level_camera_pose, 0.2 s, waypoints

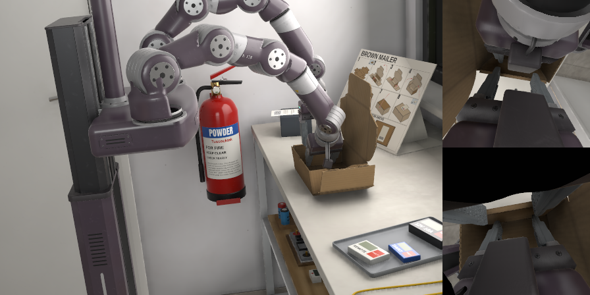R 238 645 1838, -6 73 68, 99 -1 10, 66. L 233 588 1854, 0 100 5, -99 1 -11, 67. Base. Camera 676, -3 30 95, 100 10 0
R560661709494573568599499510066 L558647714500600505401501489067 B500500500

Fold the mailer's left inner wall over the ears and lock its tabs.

R560661711494573568600499510066 L558650713501600503401501489067
